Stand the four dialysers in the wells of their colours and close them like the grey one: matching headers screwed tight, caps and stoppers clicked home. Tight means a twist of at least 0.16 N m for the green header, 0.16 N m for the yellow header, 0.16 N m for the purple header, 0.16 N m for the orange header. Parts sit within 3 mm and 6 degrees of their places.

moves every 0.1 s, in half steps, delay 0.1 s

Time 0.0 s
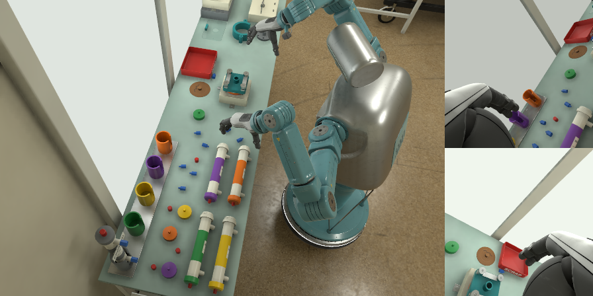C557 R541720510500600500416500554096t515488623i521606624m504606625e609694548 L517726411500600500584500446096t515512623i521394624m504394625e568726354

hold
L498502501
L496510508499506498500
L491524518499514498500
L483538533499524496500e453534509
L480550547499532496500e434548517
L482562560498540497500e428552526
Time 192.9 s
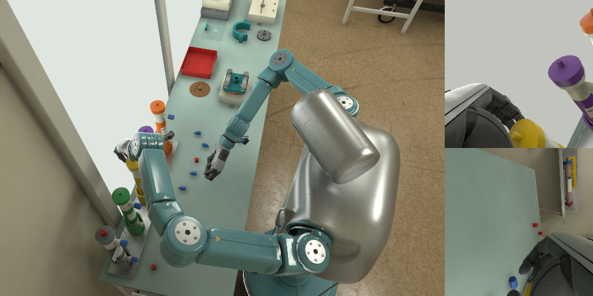C557 R488798422439579507489500401014t517526606i517568607m506543574e560725491 L432741397500600500573500432045t516484624i521424625m504424625e478694313

L499502498500592500500
L499502498502578499500t500485498i500509499m500505499
L499500498502542499500t500497500i500502500m500501500
Lt500501500i500499500m500499500
Lt500501500i500499500m500498500
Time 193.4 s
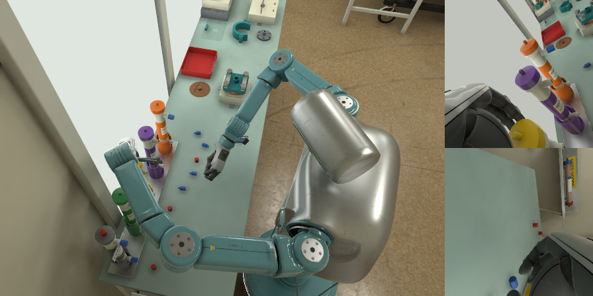C557 R488798422439579507489500401014t517526606i517568607m506543574e560725491 L432741397500600501529501404047t516485625i521423625m503423625e476702314

L500502500497484499500t500502500i500498500m500498500
L500502500497450499500t500502500i500498500m500497500
L500500500498422501500t500504500i500496500m500496500
L500498500501410502500t500502500m501497500
L498498501501406502500
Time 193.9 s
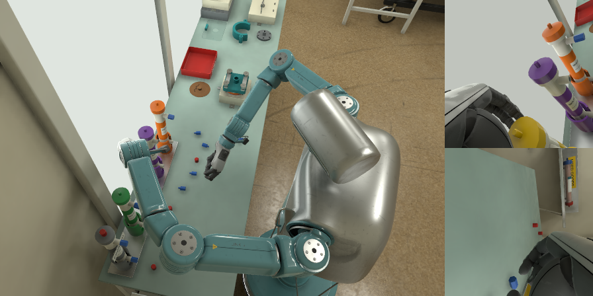C557 R488798422439579507489500401014t517526606i517568607m506543574e560725491 L432741396500600499565499424054t516488625i521419625m503419625e477697312

L497500502500402500500
L497500502500398500500e516468571
L498500501500396500500
L500498500500396500500
L500500500500396500500
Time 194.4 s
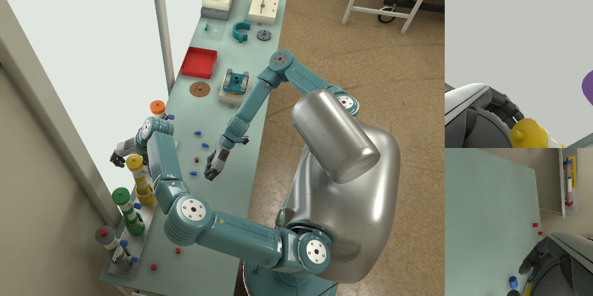C557 R488798422439579507489500401014t517526606i517568607m506543574e560725491 L432741397500600500599500516056t516489625i521418625m504418625e482689332

L501502502500400500500t500497500i500502500m500502500
L504502502500434500500t500494500i500505500m500505500
L503502501500472500500
Lt500495500i500505500m500505500
Lt500501500i500500499m500505500
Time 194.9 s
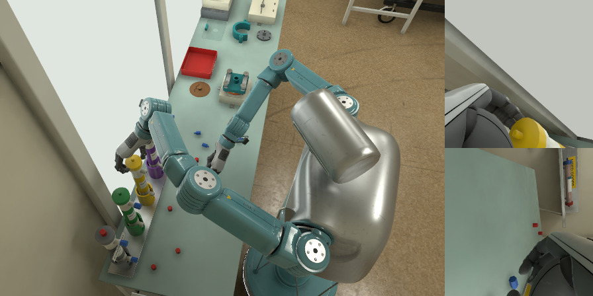C557 R488798422439579507489500401014t517526606i517568607m506543574e560725491 L432741397500600500579500562048t515485625i521421626m504422625e486693347

Lt500497500i500502500m500501500
L499502503500506500500t501487498i500507499m500502499e501492497
L498502501500540500500t501477495i500513498m500504498e486478457
L500500500500578500500t501475494i499515497m500507498
L501500497501598497500t501476495i499517497m500509498
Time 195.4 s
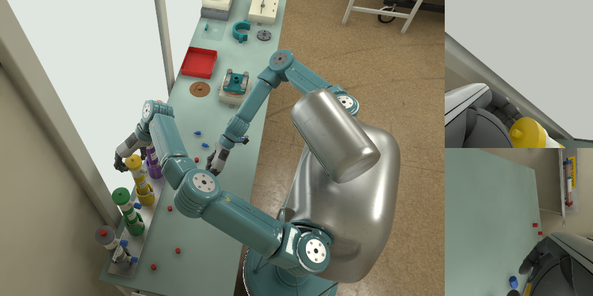C557 R488798422439579507489500401014t517526606i517568607m506543574e560725491 L432741397500600500593500536045t516483624i521422625m504424625e484689338

L502500499501604497500e475496394
L503500501500606500500
L502500499500606500500
L501500497502602499500e486530435
L499500498502596499500
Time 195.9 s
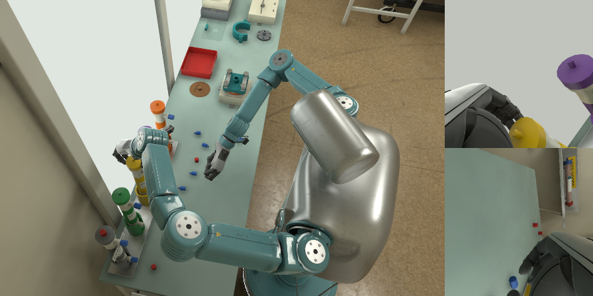C557 R488798422439579507489500401014t517526606i517568607m506543574e560725491 L432741397500600499583499444044t516483624i521423625m504424625e478693315

L500500500502594499500
L499500498501592497500
L499500498502574499500t500487498i500509499m500504499
L500500500500538500500t500499500i500501500m500501500
Lt500501500i500499500m500499500
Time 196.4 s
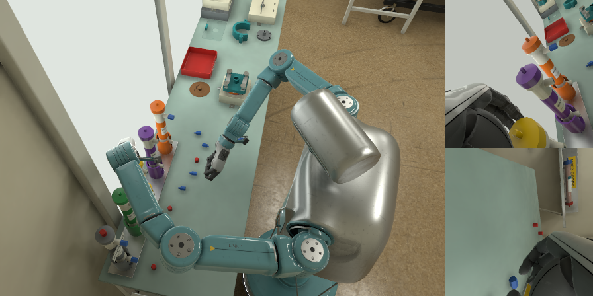C557 R488798422439579507489500401014t517526606i517568607m506543574e560725491 L432741397500600500529500404046t516484624i521422625m503424625e476702314

L500500500498500501500t500501500i500498500m500498500
L499500498500482500500t500501500i500498500m500498500
L499500498500446500500t500502500i500498500m500497500e505466482
L500500500498418501500t500504500i500496500m500496500
L501500502500408500500t499503500
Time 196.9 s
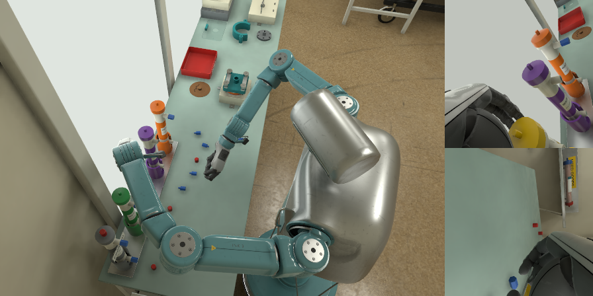C557 R488798422439579507489500401014t517526606i517568607m506543574e560725491 L432742396500600499560499420053t516487625i521419625m503420625e478696312

L499500503500406500500m501498500
L498500501500402500500i500501500
L498498501500398500500i500501500e517466573
L498500501501396502500
L498498501501396502500
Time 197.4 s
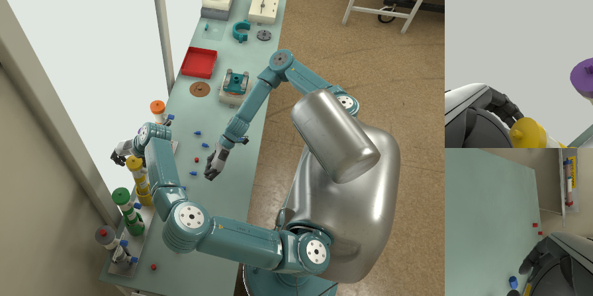C557 R488798422439579507489500401014t517526606i517568607m506543574e560725491 L432741397501600499599499489056t515489625i521418625m504418625e480689322

L498502501500396500500
L501502502499402498500t500497500i500503500m500502500
L504502502499438498500t500495500i500505500m500505500
L503502501500476500500i500505500
L501502497t500496500i500505500m500504500
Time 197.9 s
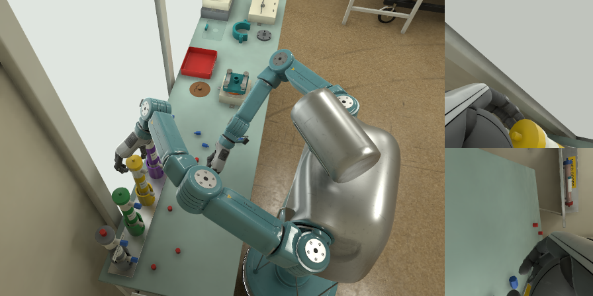C557 R488798423439579507489500401014t517526606i517568607m506543574e560725491 L432741397500600500579500561050t515486625i521421625m504421625e487692347

Lt500501500i500505500m500501500
Lt500495500i500503500
L501502502500506500500t501485498i500507499m500503499
L500502500500542500500t501476496i500512498m500507499e483476453
L500502500499580498500t501476495i499514497m500507498
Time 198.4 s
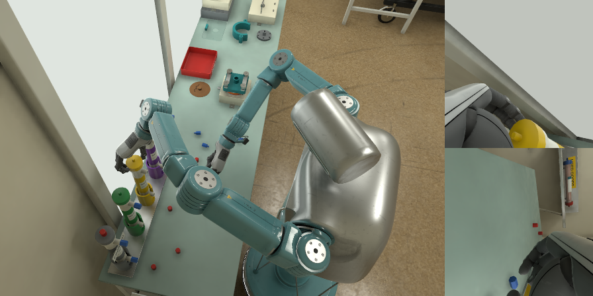C557 R488798423439579507489500401014t517526606i517568607m506543574e560725491 L432742397500600500586500551046t516484624i521423625m504423625e485690343

L501500497501596497500t501476495i499517497m500510499
L502502499502598499500t501476495m500510498e476494398
L501502502500588500500
L501502502500574500500
L502500499502568499500
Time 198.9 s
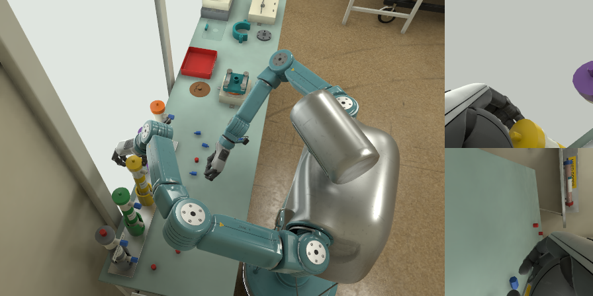C557 R488798422439579507489500401014t517526606i517568607m506543574e560726491 L432742397500600499598500478045t516484625i521424625m504424625e480688324

L501502497502566499500e490520456
L499502498502566499500
L500502500499566498500
L499502498499564498500t498475495m501508498
L501502497500566500500
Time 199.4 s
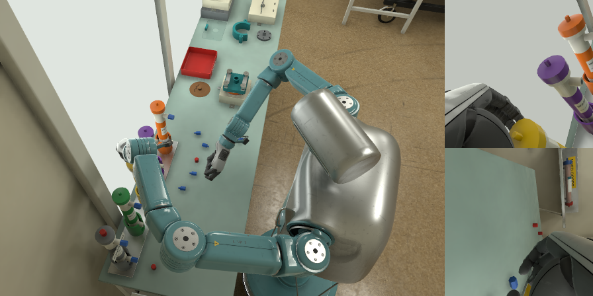C557 R488798422439579507489500401014t517526606i517568607m506543574e560725491 L432742397500600499563499422044t520484625i520424625m504425625e478696312

L501502497500566500500t494475494
L501502497500562500500
L500500500500500500500t491476494i501517496
Lt488477494
hold
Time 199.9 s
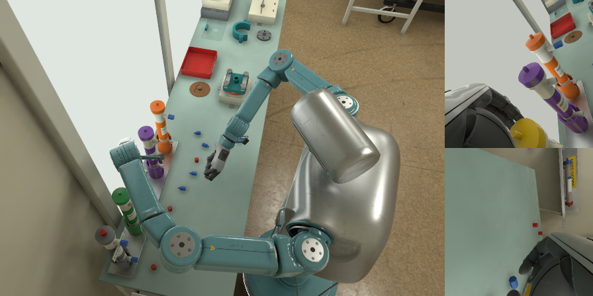C557 R488798422439579507489500401014t517526606i517568607m506543574e560725491 L432742397500600500543500410044t519482624i521424625m504424625e477700312

hold
hold
Lt491477495m501509498
Re506510501
Re514524503
Re521536503 Lt490477494
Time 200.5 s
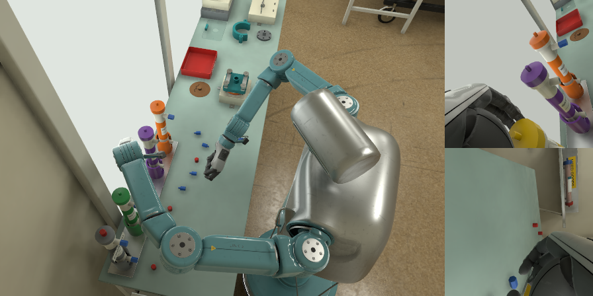C557 R488798422439579507489500401014t517526606i517568607m506543574e561728491 L432742397500600500544500410044t519483625i521424625m504424625e477700312

Re524544501
Re525546498
Re528550496
Re528552491 Lt489477494i500516497
Re527552490
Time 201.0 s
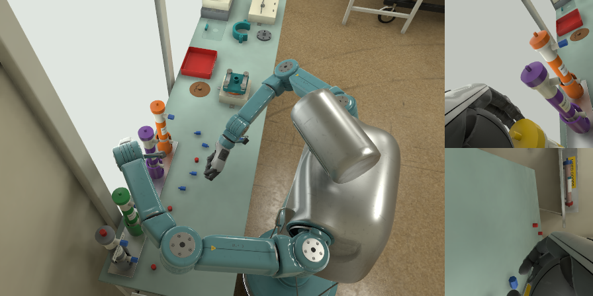C557 R488798422439579507489500401014t517526606i517568607m506543574e568740491 L432742397500600500544500410044t518483624i521424625m504424625e477700312

Re524554486
Re526554481
Re524550479
Lt488477494
hold
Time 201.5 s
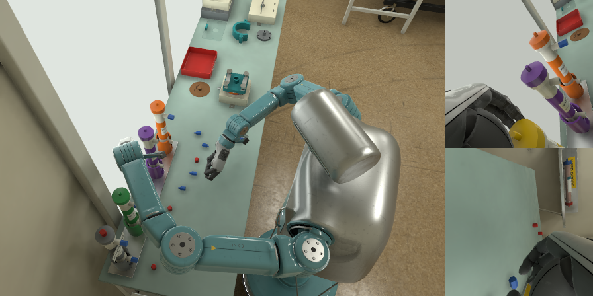C557 R488798422439579507489500401014t517526606i517568607m506543574e574752487 L433742397500600500544500410044t518483624i521424625m504424625e477700312

hold
hold
R481496503 L497500495500476500500t489473492i500519496m501511497
R457496507 L496500493500452500500t490466489i500523494m501514496
R440504511 L494500494500464500500t493465489i499524494
R437516513 L498500497t498465489
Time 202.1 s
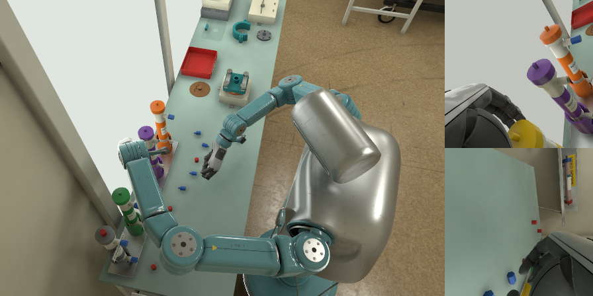C557 R482798424439579507489500401014t517526606i517568607m506543574e568752485 L432742397500600500562500422043t510482624i522425625m505423625e477697312

R453530509 Lt501465489i498522494
R474536505
R491526501
Lt503465489m500516495
R500502500
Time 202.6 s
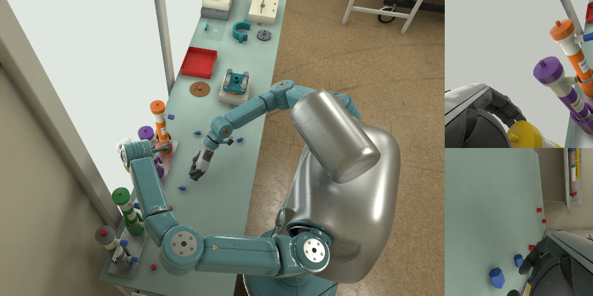C557 R473804425439579507489500401014t517526606i517568607m506543574e564754481 L432742397500600501564501423043t509483624i522426625m505423625e477697311

Lt504465489
R500502500
R501514502 Lt505465490
R503530501
R502534499
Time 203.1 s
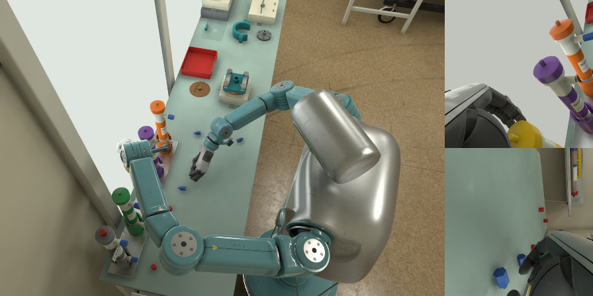C557 R473807426439579507489500401014t517526606i517568607m506543574e564754481 L432742396500600500564501423043t510483624i522426625m504423625e477697311

R502528499t500503500i500498500 Lt505464489
R500518500t500505500i500496500
R500508500 Lt506464489
Ri500496500
R500500500501500502500i500496500
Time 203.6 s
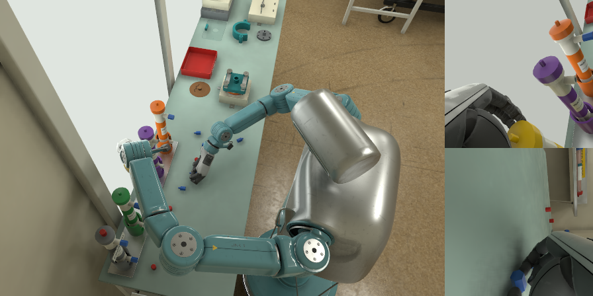C557 R474812425439579507489500401008t517531606i518564607m507543574e564757479 L432742396500600500564500423043t511483624i522426625m504423625e477697311

Rt500501500i500496500 Lt507464489
Rt500502500i500495500
Rt501503498i501496498m500500499
Rt501509495i502492495m500500497
Rt502513493i503488493
